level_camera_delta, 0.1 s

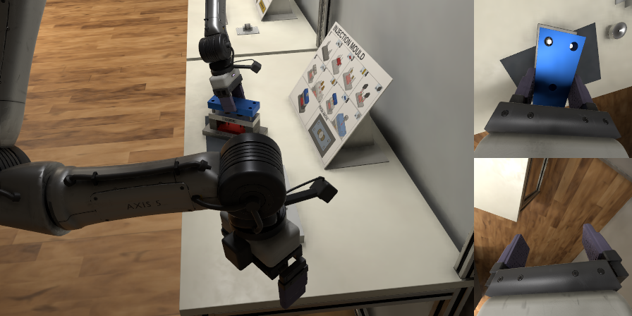R 19 463 348, 9 100 3, 63 -3 -77, 94. L -35 621 1079, 27 96 -13, -42 0 -91, 56. Base. Camera 738, -3 61 79, 100 4 0

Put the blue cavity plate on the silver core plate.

R500500500 L500503500500500500490 B500500500
